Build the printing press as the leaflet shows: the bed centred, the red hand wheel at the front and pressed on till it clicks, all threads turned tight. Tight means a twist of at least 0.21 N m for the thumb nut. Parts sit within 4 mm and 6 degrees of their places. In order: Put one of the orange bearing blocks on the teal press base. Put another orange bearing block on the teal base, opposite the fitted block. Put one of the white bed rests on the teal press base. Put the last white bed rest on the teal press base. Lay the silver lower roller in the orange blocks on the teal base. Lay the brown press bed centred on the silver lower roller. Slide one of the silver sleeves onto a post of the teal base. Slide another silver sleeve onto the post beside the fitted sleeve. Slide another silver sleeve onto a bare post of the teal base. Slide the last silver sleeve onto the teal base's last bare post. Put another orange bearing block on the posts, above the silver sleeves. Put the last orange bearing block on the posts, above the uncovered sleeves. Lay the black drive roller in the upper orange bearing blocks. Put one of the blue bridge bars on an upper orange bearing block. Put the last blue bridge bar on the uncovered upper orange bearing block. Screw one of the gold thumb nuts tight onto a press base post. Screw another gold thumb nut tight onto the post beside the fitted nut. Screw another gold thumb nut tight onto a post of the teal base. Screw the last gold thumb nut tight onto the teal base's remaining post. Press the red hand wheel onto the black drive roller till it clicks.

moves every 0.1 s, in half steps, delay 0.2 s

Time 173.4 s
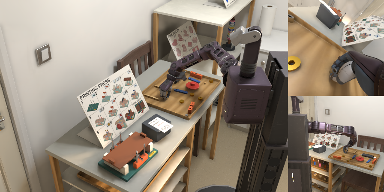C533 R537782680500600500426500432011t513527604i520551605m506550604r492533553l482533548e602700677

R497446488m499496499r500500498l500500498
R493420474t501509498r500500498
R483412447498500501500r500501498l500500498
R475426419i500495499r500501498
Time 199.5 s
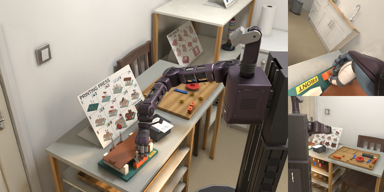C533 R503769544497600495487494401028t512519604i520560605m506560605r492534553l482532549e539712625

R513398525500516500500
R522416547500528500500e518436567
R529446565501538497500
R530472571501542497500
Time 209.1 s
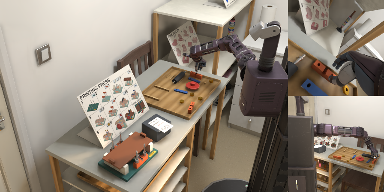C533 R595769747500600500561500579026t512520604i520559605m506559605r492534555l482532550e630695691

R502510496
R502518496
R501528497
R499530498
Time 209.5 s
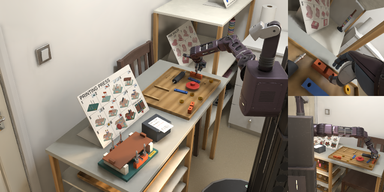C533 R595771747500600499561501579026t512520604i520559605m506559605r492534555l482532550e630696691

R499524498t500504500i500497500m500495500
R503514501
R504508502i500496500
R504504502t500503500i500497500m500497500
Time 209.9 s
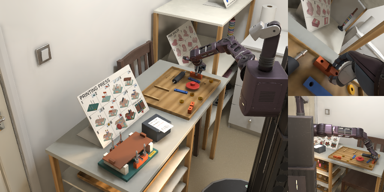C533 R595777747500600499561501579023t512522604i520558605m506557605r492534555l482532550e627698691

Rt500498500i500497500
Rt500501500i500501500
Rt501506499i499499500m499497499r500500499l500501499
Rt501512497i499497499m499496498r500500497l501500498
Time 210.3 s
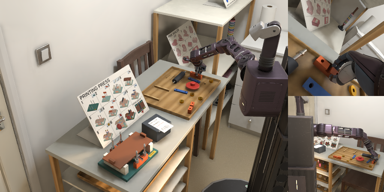C533 R596778748500600499561501579019t512522604i520554605m506553605r492534555l482532550e627699691

hold
Rt501511497i500495499m500494498l501500498
Rr500500498l501500498
Rr500500498
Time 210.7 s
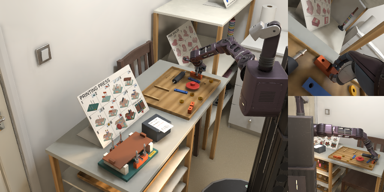C533 R596778748500600499561501579016t513525604i519554605m505553605r492534553l482533548e627699691

Rr500500498l500500498
Rr500500498l500500498
R499498498
Rr500500498l500501498
hold
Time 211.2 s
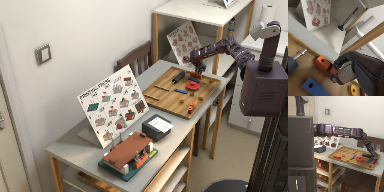C533 R596778748500600499561501579016t513525604i520554605m505553605r492534550l482533545e627699691

Re502506499
Rt500510498r500501499l500501499e502508499
R499498498e505512497
Re507514496
Re510520496
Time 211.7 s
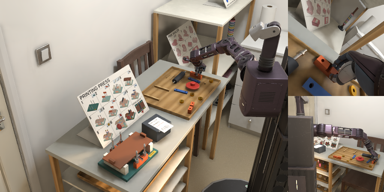C533 R596778748500600499561501579016t513525604i520554605m505553605r492534548l482534543e628700691

R501498497t500510497r500501499
Re508518497
R498498497501500502500e512522497
Re514526496
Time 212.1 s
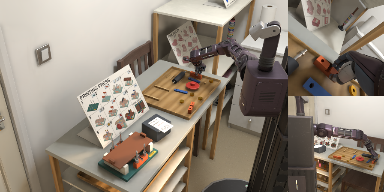C533 R596778748500600499561501579016t512525604i520554605m505553605r492535548l482535543e629702691

R499498498e513528494
Re509534492
Re511538491
Re510542489
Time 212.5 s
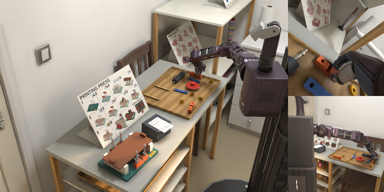C533 R596778748499600499561501579016t512525604i520554605m505553605r492536547l482535543e631706690

R497486495
R493468493500496500500e508478505
R474448476503488501500e501426516
R454436456503480501500e483376518
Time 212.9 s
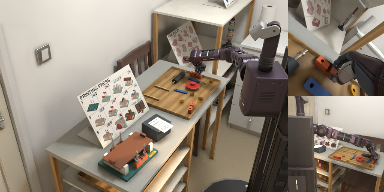C533 R595777748499600499562501579016t512525604i520554605m505553605r492536547l482535543e633712689

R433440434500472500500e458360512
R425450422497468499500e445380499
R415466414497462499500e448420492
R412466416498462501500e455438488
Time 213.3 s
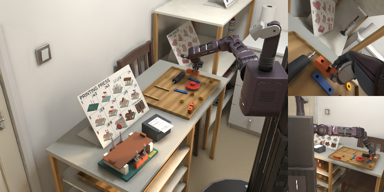C533 R588767741499600501552500586016t512525604i520554605m505553605r492536547l482535543e630692692

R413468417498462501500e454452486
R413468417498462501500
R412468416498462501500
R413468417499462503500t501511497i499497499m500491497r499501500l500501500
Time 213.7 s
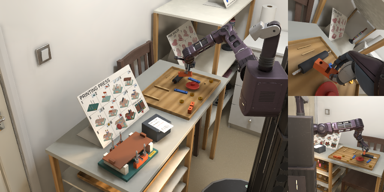C533 R570760723499600500526500597015t512525604i520553605m505553605r492536547l482535543e618676689

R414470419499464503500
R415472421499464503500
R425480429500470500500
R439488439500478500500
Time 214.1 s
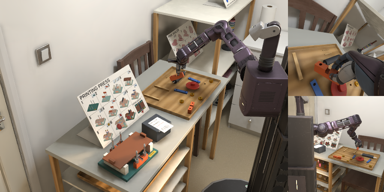C533 R555755710499600500505500600013t513526604i519551604m506553606r491536547l482535543e611672686

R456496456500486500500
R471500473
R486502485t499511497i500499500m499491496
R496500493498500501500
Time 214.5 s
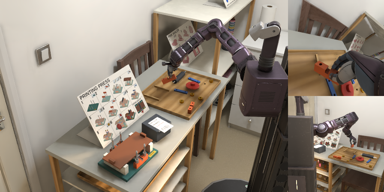C533 R543752698499600500489500599013t514526604i519550604m506553606r491536547l482536543e601668681

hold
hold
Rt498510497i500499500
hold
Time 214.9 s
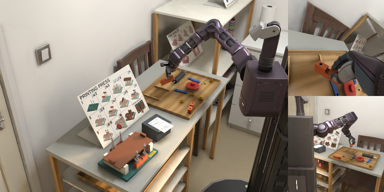C533 R541753696499600499488501599013t513526604i519551604m505553606r491536547l482536543e599668680

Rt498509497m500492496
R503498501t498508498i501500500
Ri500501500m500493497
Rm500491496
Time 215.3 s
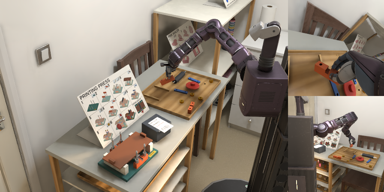C533 R541753696499600499488501599013t513526604i519551605m505553606r491536547l482536543e599668680

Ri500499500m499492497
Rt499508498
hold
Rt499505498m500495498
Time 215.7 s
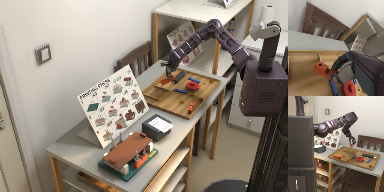C533 R541753696499600499488501599014t512526604i519551605m505553606r491536547l482536543e599668680

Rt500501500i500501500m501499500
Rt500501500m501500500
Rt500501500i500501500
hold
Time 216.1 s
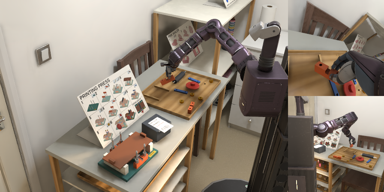C533 R541753696499600499488501599015t512525604i520550605m505554606r491536547l482536543e599668680

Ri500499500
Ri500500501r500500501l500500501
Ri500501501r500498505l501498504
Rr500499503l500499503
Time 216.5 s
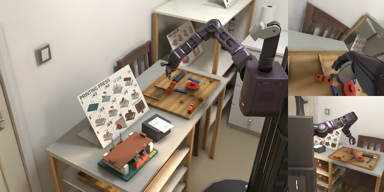C533 R541753696499600499488501599014t512526604i520551605m506553606r491536547l482536543e599668680

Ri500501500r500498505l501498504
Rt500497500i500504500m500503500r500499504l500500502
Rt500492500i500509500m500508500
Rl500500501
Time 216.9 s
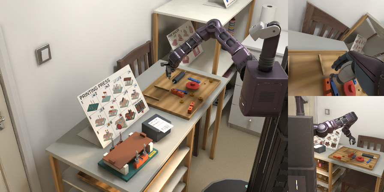C533 R541753696499600499488501599014t512526604i520552606m506553606r491535551l482534546e599668680

Rr500500501l500500501
Rr500500501
Rl500500501
hold
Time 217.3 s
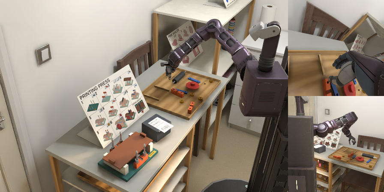C533 R541753696499600499488501599030t512518604i520561606m506561606r491534555l482534549e599668680

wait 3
R501484497
R501468497
R502444499
R503428498
R503422498
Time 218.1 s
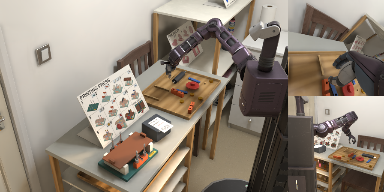C533 R541749696499600499488501599031t512518604i520561606m506561606r491534555l481534549e600667680

R501432497e521468496
R501452497e509472492
R499468498e504476491
hold
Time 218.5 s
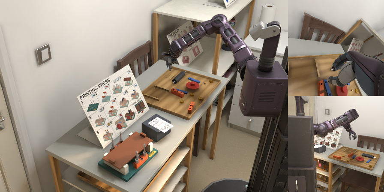C533 R541735696498600499487501599031t512518604i520561606m506561606r491534555l481534549e606660680

hold
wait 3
R502498499
R506496501
R509492506502500499500
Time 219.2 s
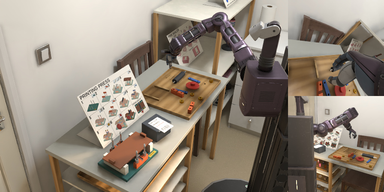C533 R541733696499600499488501599031t512518604i520561606m506561606r491534555l481534549e606659679

R516488514501498497500
R521484522501498494500e519494504
R527480528499496491500e526492505
R535478533496496490500e532490506
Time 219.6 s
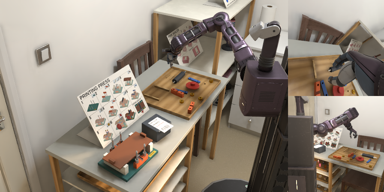C533 R543732699500600499487501599031t512518604i520561606m506561606r491534555l481534549e607658680

R543476535496496490500e541494510
R550476539495496489500e547496511
R556478541493492488500e550500511
R560482540490490487500e555504513
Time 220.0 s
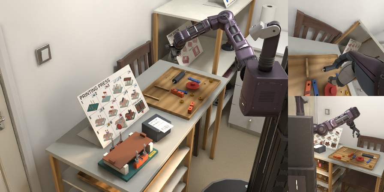C533 R550728705506600497484504599031t512518604i520561606m506561606r491534555l481534549e613657681

R564488538487488487500e558508513
R566492534484486486500
R567500529481482488500
R566508523478478488500
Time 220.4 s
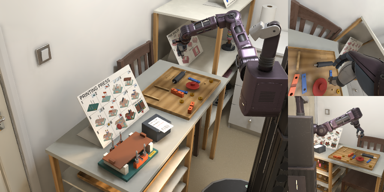C533 R562725713514598490478513597031t512518604i520561606m506561606r491534555l481534549e624657683

R563516515475472490500e553534514
R556522507474468493500e552544515
R547528499472464496500e547552515
R537532491471458499500e539552513
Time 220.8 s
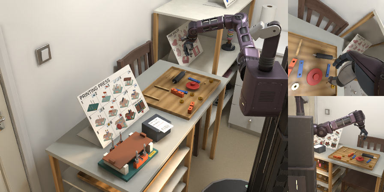C533 R574727717524595478465529589031t512518604i520561606m506561606r491534555l481534549e635661686

R525536484471452502500e529554513
R515538479473448505500e524558511
R505536474475446509500e512558511
R493534469477442512500e502556511
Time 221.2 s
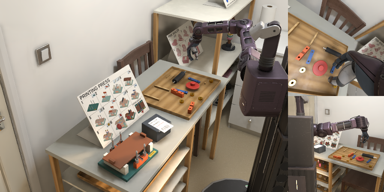C533 R581733715531590468442545568031t512518604i520561606m506561606r491534555l481534549e643671688

R483530466479438515500e494550509
R473524465481436519500e486548508
R465518463485436521500e484548508
R459510464490436525500e475540509
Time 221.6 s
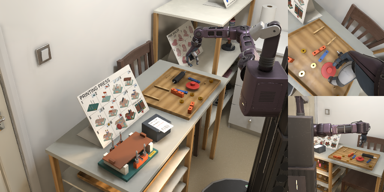C533 R579740709537587468416546528031t512518604i520561606m506561606r491534555l481534549e644683691

R454504465493438526500e474530507
R454496468495440526500e473522505
R455490469498442527500e470516505
R454486472499444529500e469512503
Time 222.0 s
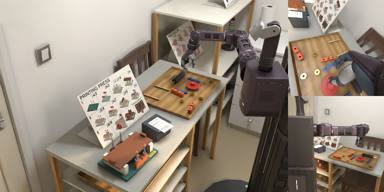C533 R571741703533592478406531488031t512518604i520561606m506561606r491534555l481534549e639690691

R456482475502448529500e471506502
R458478479505452527500e472504501
R462476481507456526500
R466476483506460525500
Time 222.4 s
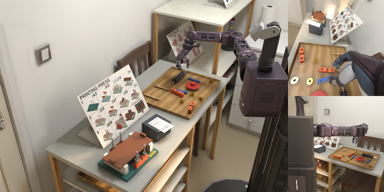C533 R563739699523596487410516459031t512518604i520561606m506561606r491534555l481534549e635691692

R470476486507466522500
R472476489507470519500e481494500
R478478490506476517500e484492501
R481480493504480514500e486496500
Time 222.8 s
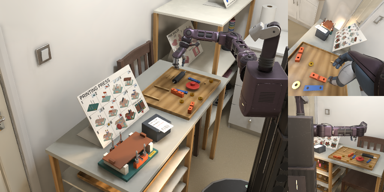C533 R556735697510599495422505437031t512518604i520561606m506561606r491534555l481534549e631691692

R488484496505484511500e490500499
R491488496504488507500e492500498
R495492496503494505500e494500499
Re497500499
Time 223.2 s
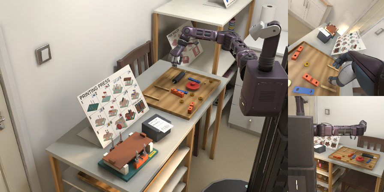C533 R553731696501600499432500427031t512518604i520561606m506561606r491534555l481534549e628690691

Re499500498
Re497500499
Re497500499
Re497500499
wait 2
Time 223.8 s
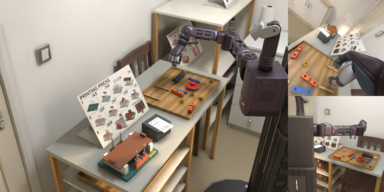C533 R552731696500600500432500426031t512518604i520561606m506561606r491534555l481534549e628690691

R508506505
R515518509t501501500i500498499m499498499l501499501
R515550509
R508580505i500499500
R499604498t500501500
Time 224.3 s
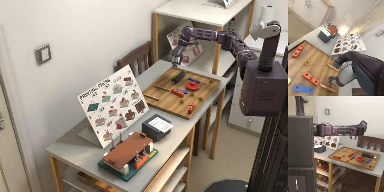C533 R554733697500600500432500426029t512518604i520560605m505560605r491534555l482533550e629690692

R493610493
R491608489
R491602489
R495588492502500499500
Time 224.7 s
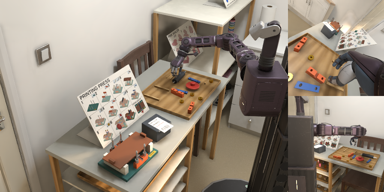C533 R554753697500600499432500426028t513519604i520559605m505559605r491534555l482533550e627693691

R496572493
R497550495
R498530497
R501514497
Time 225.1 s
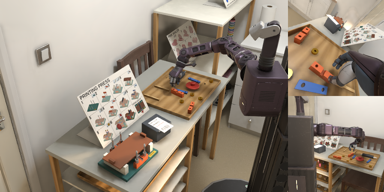C533 R552769696500600500432500426028t513519604i520559605m505559605r491534555l482533550e622698690

hold
hold
hold
hold
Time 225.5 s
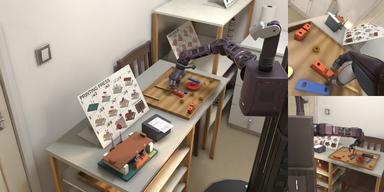C533 R552772695500600500432500426028t513519604i520559605m505559605r491534555l482533550e620699690

hold
hold
R499498498
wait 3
R501504497
R501508497
R501510497
R501510497500498500500
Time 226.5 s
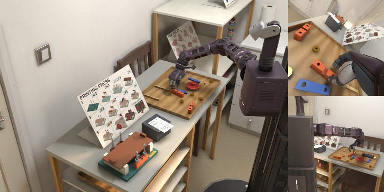C533 R552773695500600500432500426028t513519604i520559605m505559605r491534555l482533550e620700690

R501520497
R501528497
R501530497
R501524497t500505500i500495500m500496500
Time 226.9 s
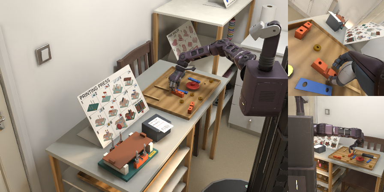C533 R552776695500600500433500426028t513519604i520559605m505559605r491534555l482533550e619701690

R502514499
R503508501i500494500m500496500
R503504501t500504500i500496500m500496500
Rt500502499i500498499m500499500
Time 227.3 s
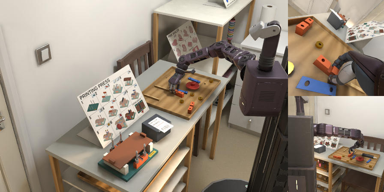C533 R552780695500600500433500426019t513523604i520555606m505556605r491534555l482533550e617703689

Rt500506498i500497498m500498499r500500499l500500499
Rt501511497i499495498m500497498r500500497l500500498
Rl501500498
Rm500496499l501500498
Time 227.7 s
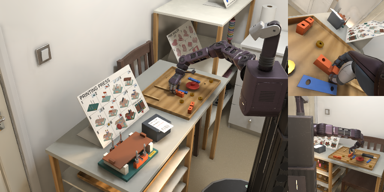C533 R552781696500600500433500426017t513525604i520553605m505554604r491534554l482533549e617704689

Ri499494499r500500498l501501498
Rr500500498
Rt501510497r500500498l500500498
R499492498
R497478495500502500500r500500498l500500498
R487460482500508500500
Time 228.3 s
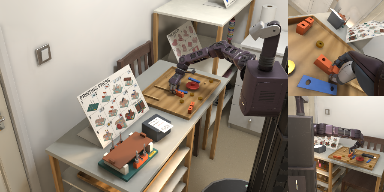C533 R552781695500600500433500426016t513525604i520553605m505554605r492534551l483534546e617704689

R471442464500516500500
R453434447498524501500m500495498r500501498l500501498
R439440432498530501500
R432450425498534501500e484482501
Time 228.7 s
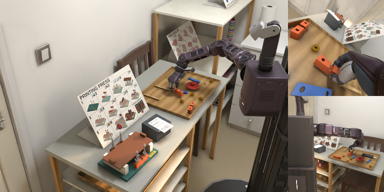C533 R550774693500600500429500429016t513525604i520554605m505554605r492534549l482533545e619700690

R428456418498536501500
R428458418497536499500
R428462418497536499500r500501499l500501500
R428464418497536499500
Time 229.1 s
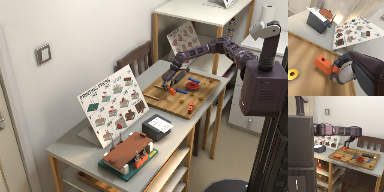C533 R536763677500600499415500448016t513525604i520554605m505554605r492534548l482534543e616696689

R429466420500536500500
R436472427500530500500
R446482440500524500500
R460492454498516501500
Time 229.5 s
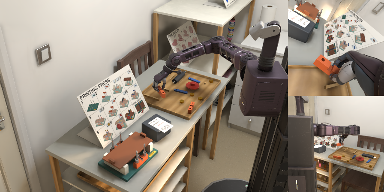C533 R524757664500600499406500467016t513525604i520554605m505554605r492535547l482535543e608696687

R474498469
R487500482
hold
hold
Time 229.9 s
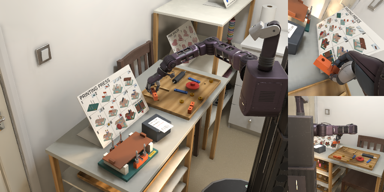C533 R515755655500600498402500478016t513525604i520554605m505554605r492535547l482535543e599696683

hold
hold
hold
R503500498
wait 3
B500503499
